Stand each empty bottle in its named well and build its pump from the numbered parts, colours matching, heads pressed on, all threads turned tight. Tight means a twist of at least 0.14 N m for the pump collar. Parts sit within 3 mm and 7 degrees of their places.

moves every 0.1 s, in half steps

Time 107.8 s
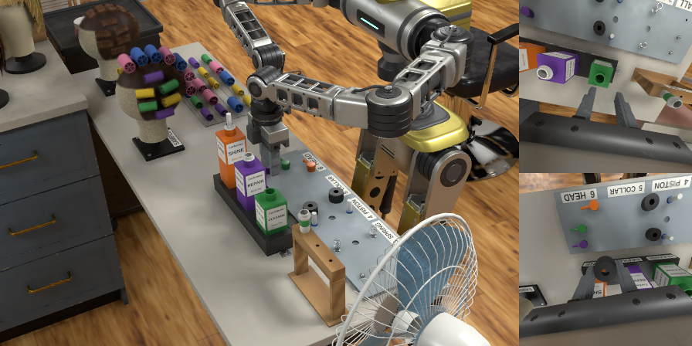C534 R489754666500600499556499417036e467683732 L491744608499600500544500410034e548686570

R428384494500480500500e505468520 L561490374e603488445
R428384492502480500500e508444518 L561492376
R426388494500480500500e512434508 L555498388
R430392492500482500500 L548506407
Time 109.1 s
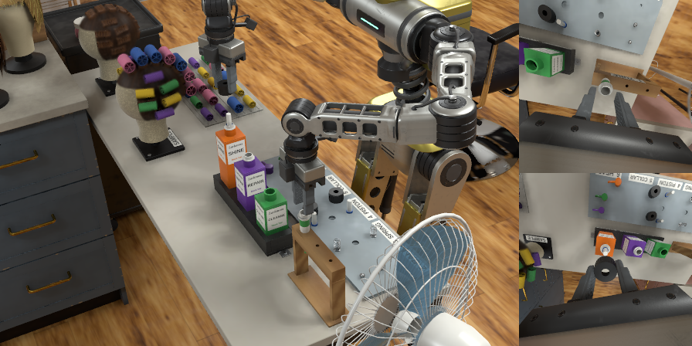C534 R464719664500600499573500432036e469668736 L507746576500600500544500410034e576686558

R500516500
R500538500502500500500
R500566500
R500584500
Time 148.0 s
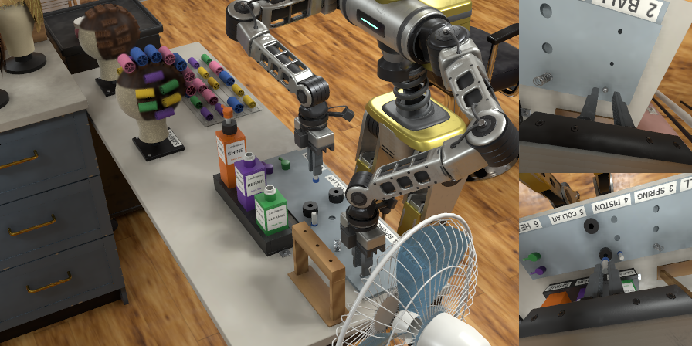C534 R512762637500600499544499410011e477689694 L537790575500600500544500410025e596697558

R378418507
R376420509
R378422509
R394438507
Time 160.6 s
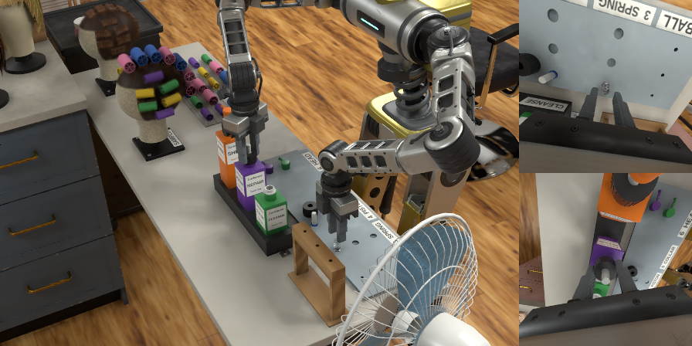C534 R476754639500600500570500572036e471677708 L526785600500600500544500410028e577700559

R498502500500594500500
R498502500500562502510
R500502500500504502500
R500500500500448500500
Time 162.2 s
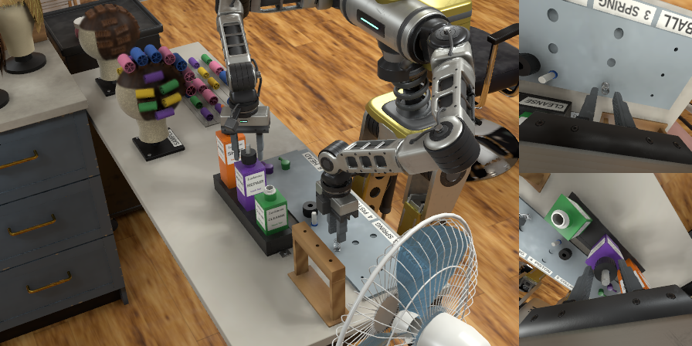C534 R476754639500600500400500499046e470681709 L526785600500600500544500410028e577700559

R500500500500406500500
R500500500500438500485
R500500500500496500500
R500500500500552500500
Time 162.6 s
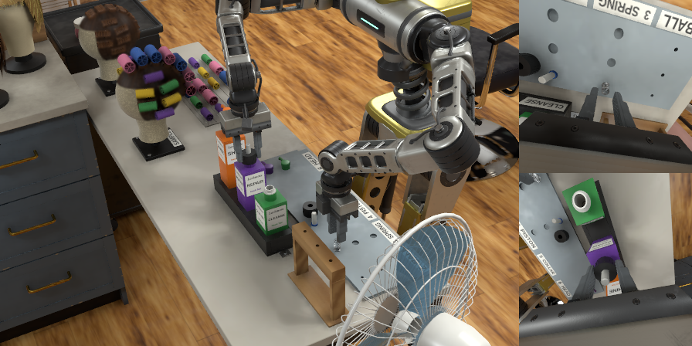C534 R476754639500600500404500474036e470682709 L526785600500600500544500410028e577700559

R500500500500592500500
R500500500500612500500
R500500500500618500494e502488496
R500500500500618500500
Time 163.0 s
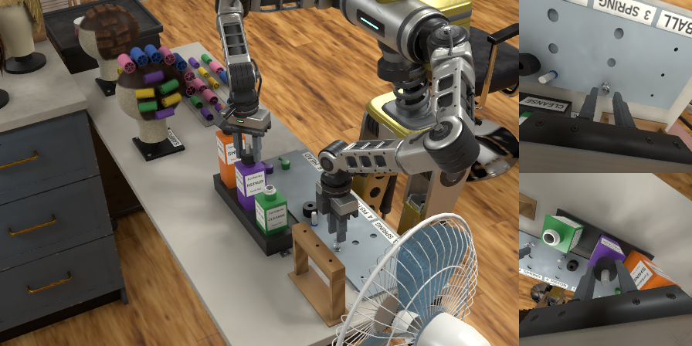C534 R476754639500600500415500553036e470681709 L525785600500600500544500410028e577700559

R500500500500618500500
R500500500500620500500
R500500500500620502500
R500500500500618502500
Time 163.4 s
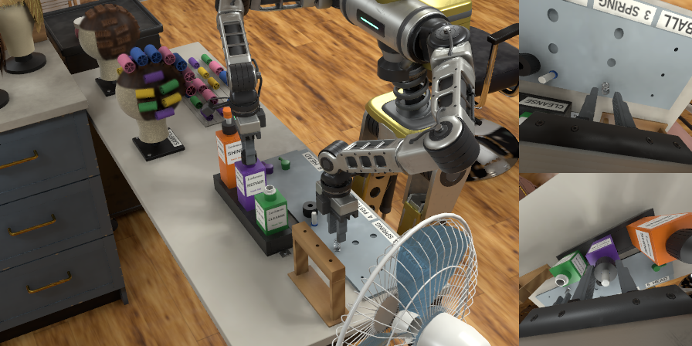C534 R476754639500600500488500599036e471679708 L526785600500600500544500410028e577700559

R500500500500618500500e504484494
R500500500500620500500
R500500500500620502500
R500500500500614502500
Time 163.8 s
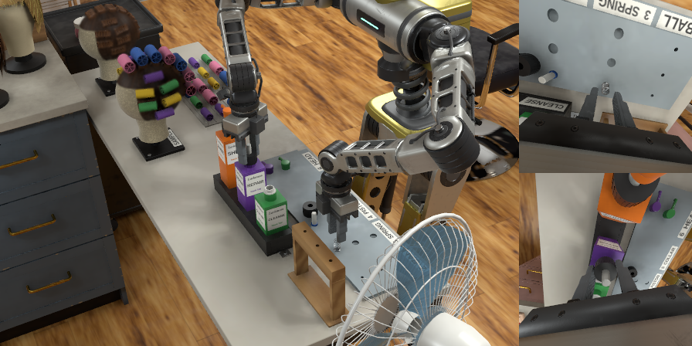C534 R476754639500600500569500572036e471677707 L526785600500600500544500410028e577700559

R500500500500594500500
R498500500500570500500
R498500500500538502500
hold
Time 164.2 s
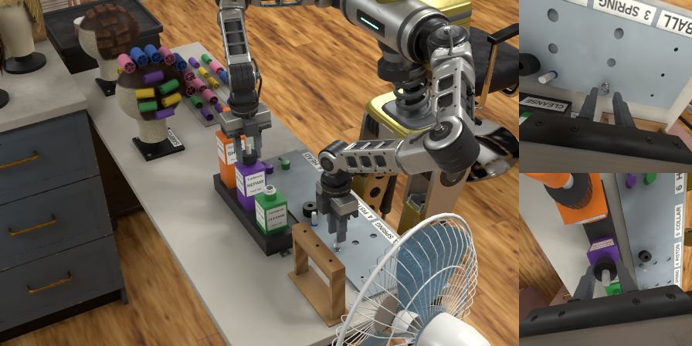C534 R476754639500600500593500537036e472675707 L526785600500600500544500410028e577700559

hold
hold
R500500500500468500510
R500500500500432500500
R500500500500406500500
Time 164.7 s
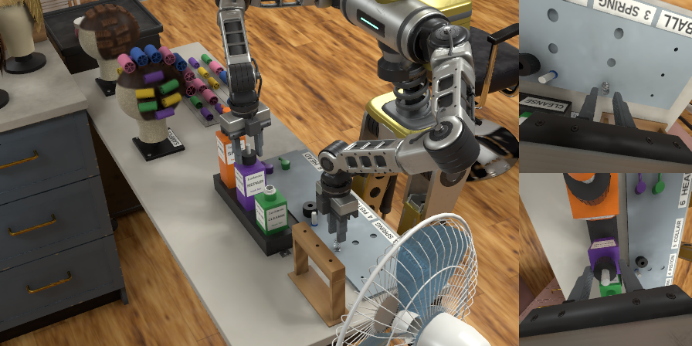C534 R476754639500600500581500558046e471676707 L526785600500600500544500410028e577700559

R500500498500390500500
R500500500500384500500
R500500500500382500500
R500500500500382500500
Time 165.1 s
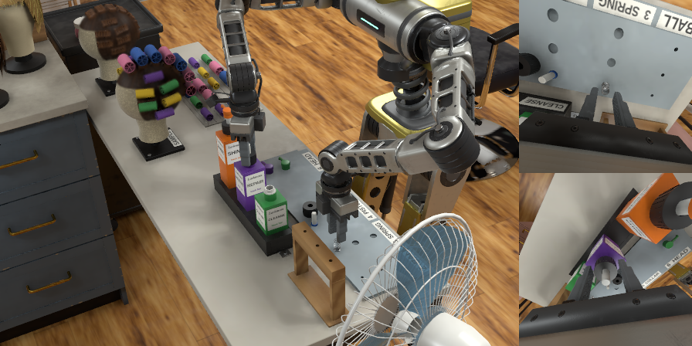C534 R476754639500600500510500600046e471679708 L526785600500600500544500410028e577700559

R500500500500382500500
R500500500500382500500
R500500500500382500500
R500500500500382498500e500500500
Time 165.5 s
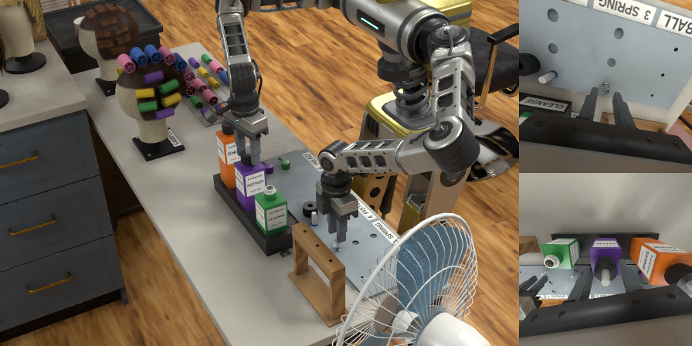C534 R476754639500600500429500571046e470681709 L526785600500600500544500410028e577700559

R500500500500382498500
R502500500500382500500
R500500500500384500500
R500502500500382500500
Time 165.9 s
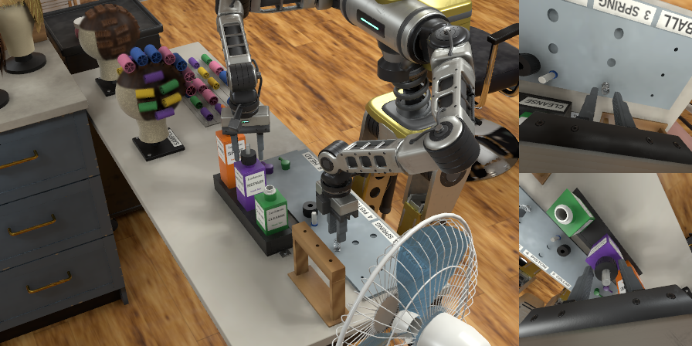C534 R476754639500600500400500490046e470682709 L526785600500600500544500410028e577700559

R500500500500382500500
R500500500500382500500
R500500500500382500500
R500500500500382500500
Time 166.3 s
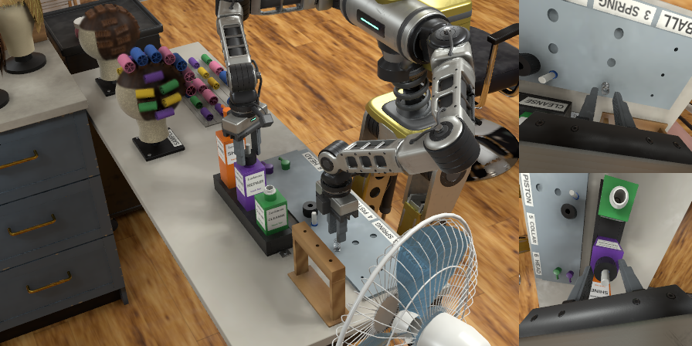C534 R476754639500600500445500417046e470684709 L526785600500600500544500410028e577700559

R500500500500382500500
R500500500502382500500
R500500500502382500500e502496496
R500500500500382500500
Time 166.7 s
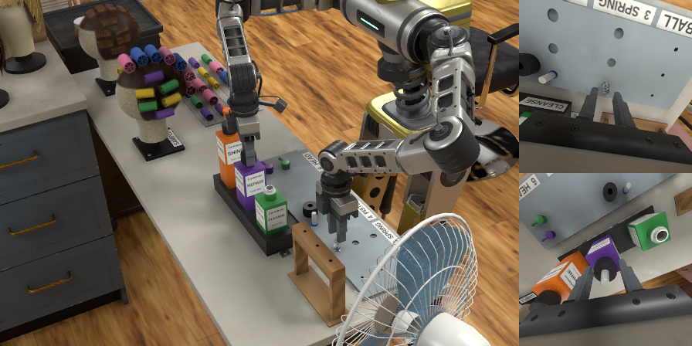C534 R476754639500600500530500405046e470684709 L526785600500600500544500410028e577700559

R500500500500382498500
R500500500500382498500
R500500500500386500500
R500500500500406502500
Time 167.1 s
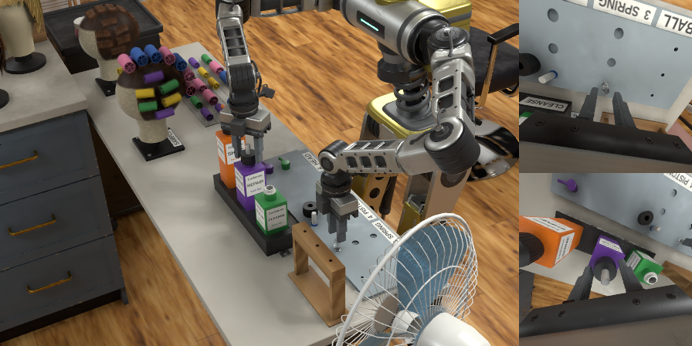C534 R476754639500600500592500462046e470685710 L525785600500600500544500410028e577701559

R500500500500438500485
R500500500500496500500
R500500500500550500500
R500500500500588500500e502490494
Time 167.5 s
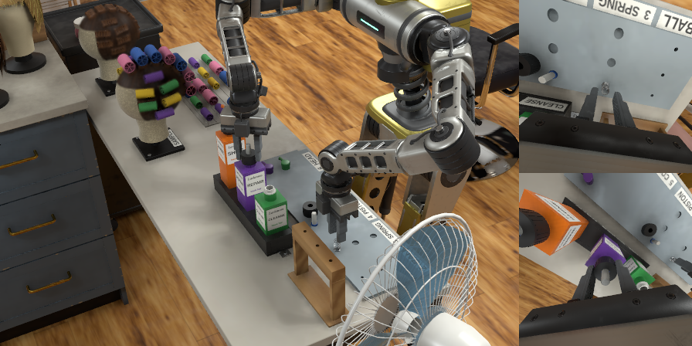C534 R476754639500600500595500470036e470686710 L526785600500600500544500410028e577701559

R500500500500606500500
R500500500500612500494
R500500500500614500500
R500500500500616500500
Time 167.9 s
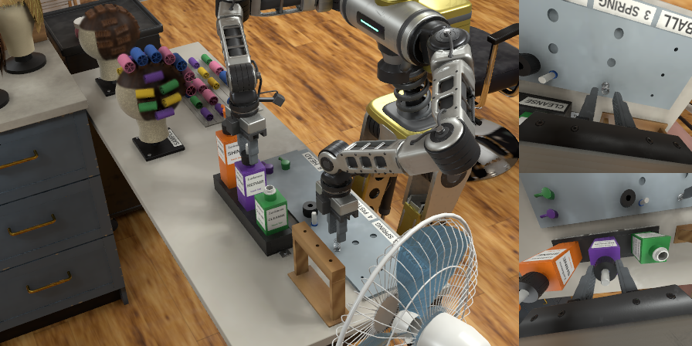C534 R476754639500600500552500415036e470684710 L526785600500600500544500410028e577701559

R500500500500616500500
R500500500500614500500
R500500500500614500500
R500500500500614500500
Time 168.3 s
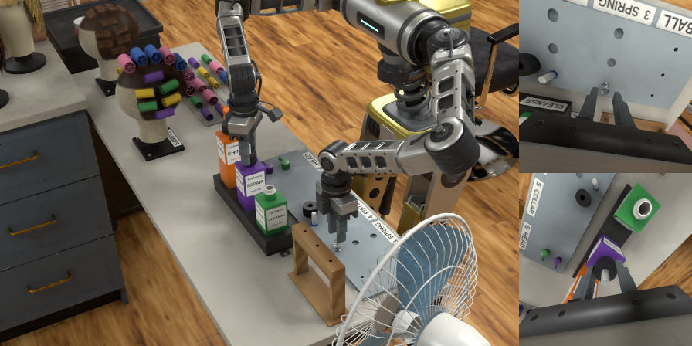C534 R476755639500600500459500409036e470684710 L526785600500600500544500410028e577701559

R500500500500614500500
R500500500500614500500
R500500500500614500500
R500500500500614500500e502486494
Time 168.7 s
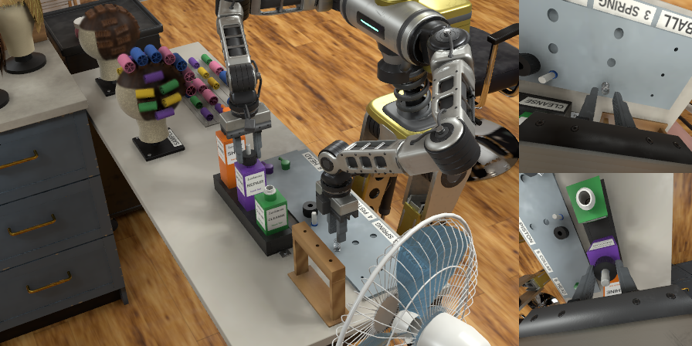C534 R476755639500600500408500461036e470683709 L526785600500600500544500410028e577701559

R500500498500614500500
R500500498500616500500
R500502500500616500500
R500500500498614500500
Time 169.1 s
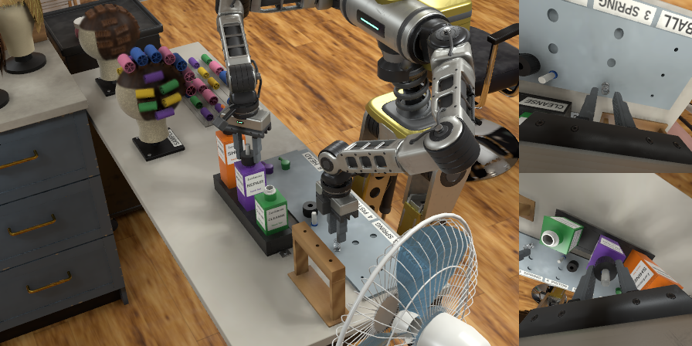C534 R476755639500600500416500554036e471681708 L526785600500600500544500410028e577700559

R500500500498614502500
R500500500500614502500
R500500498500614500500
R498500500500614500500
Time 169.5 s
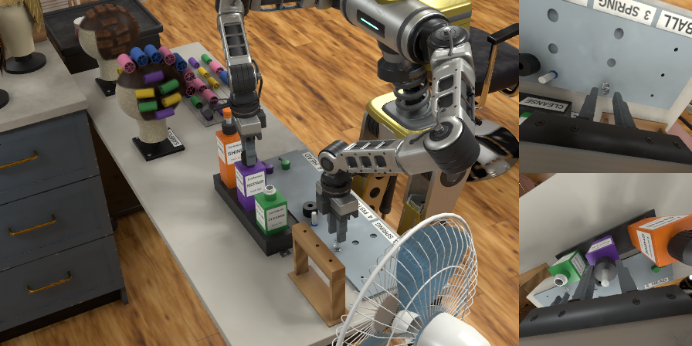C534 R476755639500600500475500597036e471680708 L526785600500600500544500410028e577700559

R498500500498614500500
R500500500498616502500
R500500500500614502500e504484494
R500500498500594500500
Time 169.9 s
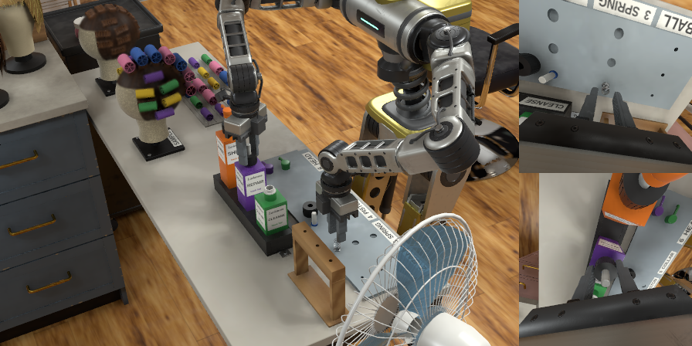C534 R476755639499600500564500577037e471678708 L525785600500600500544500410028e577700559

R500500498500568500500
R500500498498538500500
hold
hold
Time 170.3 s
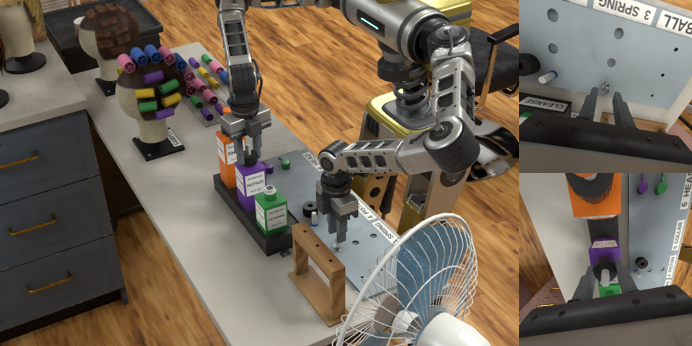C534 R476755639500600500584500554036e471677707 L526785600500600500544500410028e577700559

R498498500500502500514 L498514500
L498526500
R500496500 L500524500
R502492500 L500516500500500500484
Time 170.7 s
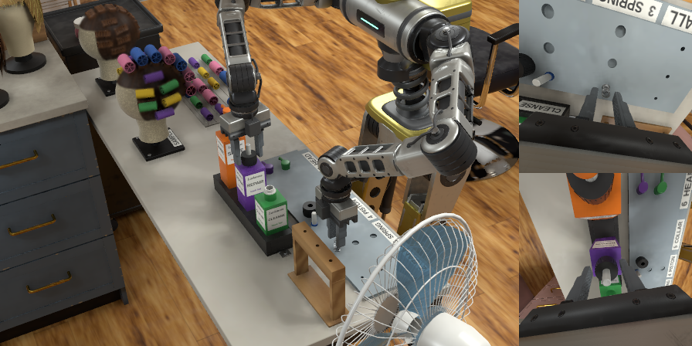C534 R476754639500600500585500553050e471677707 L525789600500600500544500410028e576702560

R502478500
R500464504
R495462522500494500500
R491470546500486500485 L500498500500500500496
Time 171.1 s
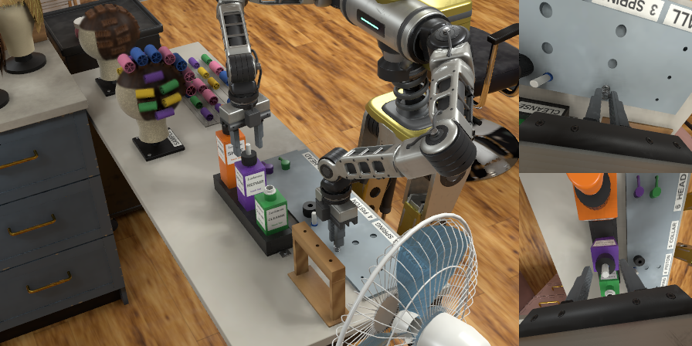C534 R476748641500600500584500554050e471673710 L525790600500600500544500410015e576702560

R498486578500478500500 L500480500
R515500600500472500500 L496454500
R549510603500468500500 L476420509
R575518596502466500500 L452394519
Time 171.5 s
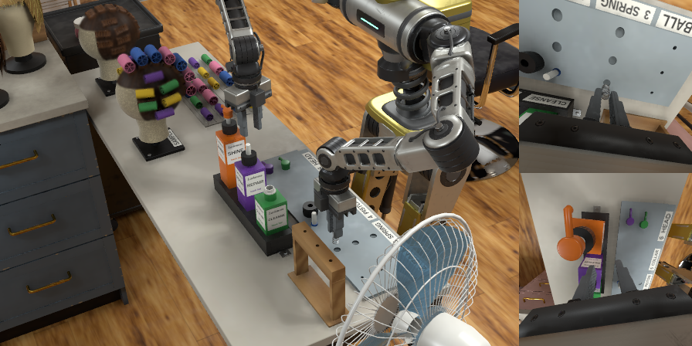C534 R480747660499600499572501570035e469670729 L523780600500600500544500410015e576698559

R556538593502468500500 L429392530
R522564589502472498500e500522566 L409402536
R498598574502480498500 L395410543
R491620552500486500500 L393420543e407464540
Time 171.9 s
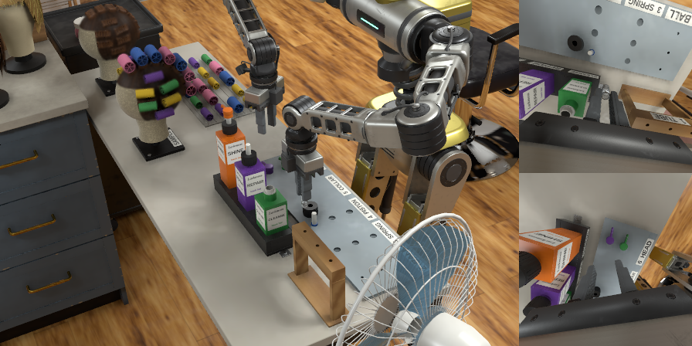C534 R487761679500600500556500583035e468676742 L505758608500600500544500410015e560691563

R495624530500492500500e494582506 L409440536e419470540
R496610514e496582500 L429460530e439480536
R498578506 L456484519
R500546502 L478502509
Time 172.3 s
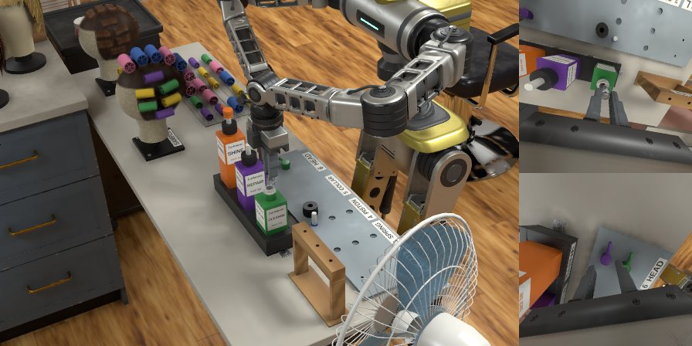C534 R486784683500600500553500585035e468691742 L489749615500600500544500410015e546686571

R500522498 L492510500
R500510498 L498510500
hold
R500500500
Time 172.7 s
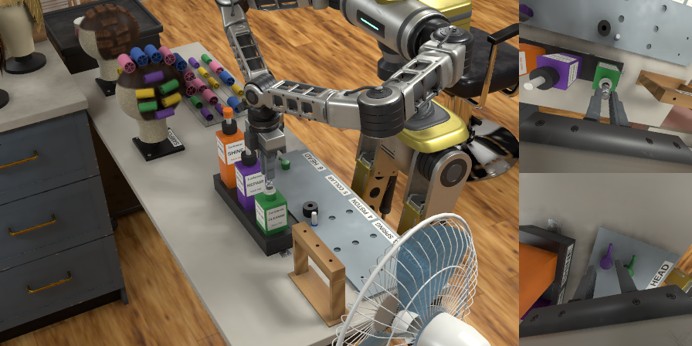C534 R486787683500600500553500585035e468693741 L488750615500600500544500410015e545687572

hold
hold
L502506500
L502514500
L500516500
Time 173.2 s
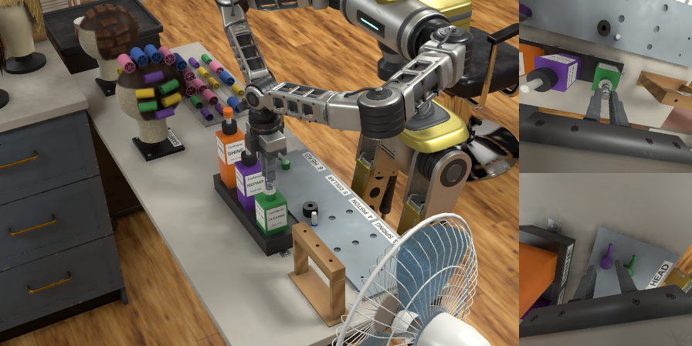C534 R486787683500600500553500585035e468693741 L488752615500600500544500410015e545688572

L500512498
L500506500
L500502500
hold
hold
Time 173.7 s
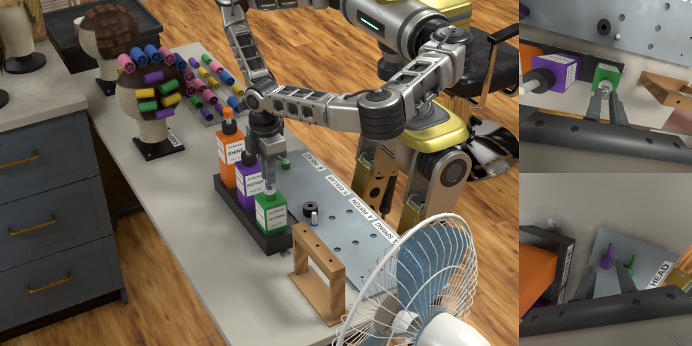C534 R486787683500600500553500585035e468693741 L488753615500600500544500410015e545689572

R502514502500496500500e502516506 L500514500
R502528502e504532508 L500524500
R502532502502498498500e504532502 L500526500
R500528500 L500518500500500502513
